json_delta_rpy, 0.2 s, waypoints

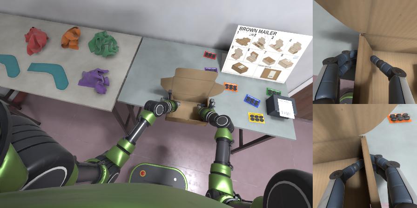R 564 -214 806, 74 -9 -66, -8 -100 4, 3, tips 0 -8 143, 12 12 147, -12 13 144. L 554 2 818, 65 0 -76, 0 -100 1, 27, tips 0 21 145, 12 -22 146, -12 -23 146. Base. Camera 94 11 1642, 46 8 -89, 17 -99 0

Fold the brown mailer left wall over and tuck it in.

{"right": {"position": {"x": -2.0, "y": 0.9, "z": -4.4}, "rotation": {"roll": -0.1, "pitch": 0.5, "yaw": 0.0}, "grip": 0.00, "thumb": {"thumb_x": 0.0, "thumb_y": 17.2, "thumb_z": -8.4}, "index": {"index_x": 0.0, "index_y": -27.2, "index_z": -14.5}, "middle": {"middle_x": 0.0, "middle_y": -12.5, "middle_z": -5.0}}, "left": {"position": {"x": 3.1, "y": 7.0, "z": 0.9}, "rotation": {"roll": 0.3, "pitch": -1.9, "yaw": 0.5}, "grip": 0.05, "thumb": {"thumb_x": 0.0, "thumb_y": -11.1, "thumb_z": -3.6}, "index": {"index_x": 0.0, "index_y": 8.2, "index_z": -2.1}, "middle": {"middle_x": 0.0, "middle_y": 8.2, "middle_z": -2.0}}, "base": {"forward": 0.0, "left": -0.1, "turn_left": 0.0}}
